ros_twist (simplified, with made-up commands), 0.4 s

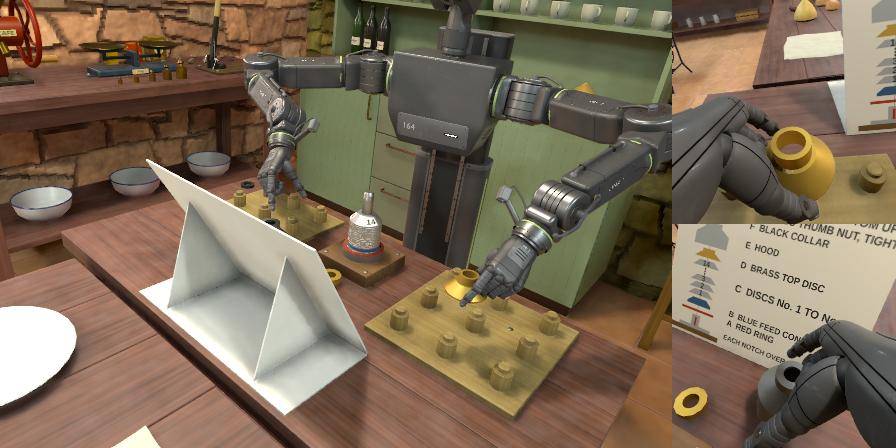R 550 -138 906, 6 53 -85, 99 -12 -1, 58, tips 13 -9 104, 12 87 104, 6 36 62, -8 33 55, -18 33 49. L 613 289 893, 8 -52 -85, -99 -15 0, 44, tips 12 -1 105, 13 -78 106, 5 -37 53, -8 -35 48, -18 -35 43. Base. Camera 1342 441 1346, -78 -45 -45, -53 84 8

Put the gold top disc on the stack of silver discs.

right_twist: {linear: {x: 0.065, y: -0.063, z: 0.000}, angular: {x: 0.01, y: 0.00, z: 0.04}}
right_gripper: {position: 0.058}
right_thumb: {thumb_x: 0.000, thumb_y: 0.000, thumb_z: 0.000}
right_index: {index_x: 0.000, index_y: 0.000, index_z: 0.000}
right_middle: {middle_x: 0.000, middle_y: 0.000, middle_z: 0.000}
right_ring: {ring_x: 0.000, ring_y: 0.000, ring_z: 0.000}
right_little: {little_x: 0.001, little_y: 0.000, little_z: 0.004}
left_twist: {linear: {x: -0.109, y: -0.203, z: 0.066}, angular: {x: -0.01, y: -0.01, z: 0.15}}
left_gripper: {position: 0.029}
left_thumb: {thumb_x: 0.000, thumb_y: 0.000, thumb_z: 0.000}
left_index: {index_x: 0.000, index_y: 0.000, index_z: 0.000}
left_middle: {middle_x: 0.000, middle_y: 0.000, middle_z: 0.000}
left_ring: {ring_x: 0.000, ring_y: 0.000, ring_z: 0.000}
left_little: {little_x: 0.000, little_y: 0.000, little_z: 0.000}
cmd_vel: {linear: {x: 0.000, y: 0.000}, angular: {z: 0.000}}
